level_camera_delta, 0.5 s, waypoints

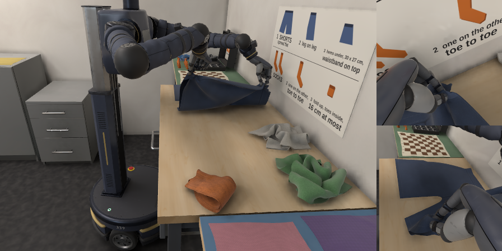R 26 274 1064, -31 93 21, 54 -2 84, 0, tips 17 36 124, 17 50 125, 7 45 63, -10 43 56, -22 42 51. L 374 340 1161, 3 95 -30, -100 0 -10, 0, tips 16 -41 124, 17 -56 125, 6 -45 62, -10 -43 56, -22 -42 51. Base. Camera 624, 2 45 89, 100 -4 0

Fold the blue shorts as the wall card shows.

R493473581510481495500t502528487i506471484m500500501r500500500l501499501 L496482549505498501500t503471486i504525488m500500500r500500500l500500500 B500500499
